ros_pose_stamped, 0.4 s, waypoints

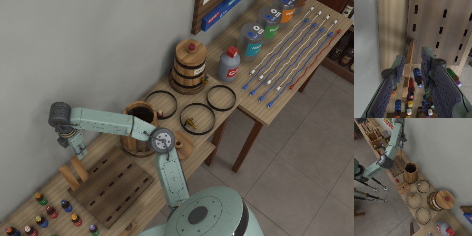R 630 301 216, -10 -5 -99, -80 -59 10, 27. Base. Camera -23 193 1496, 46 -21 -86, -33 -94 6
pose: {position: {x: 0.6304, y: 0.3011, z: 0.2156}, orientation: {x: 0.892, y: -0.450, z: -0.032, w: 0.042}}
gripper: {position: 0.0267}
base: {forward: 0.0000, left: 0.0000, turn_left: 0.000}

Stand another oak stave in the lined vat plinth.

pose: {position: {x: 0.6238, y: 0.3301, z: 0.2146}, orientation: {x: 0.867, y: -0.496, z: -0.034, w: 0.041}}
base: {forward: 0.0000, left: -0.0002, turn_left: 0.000}
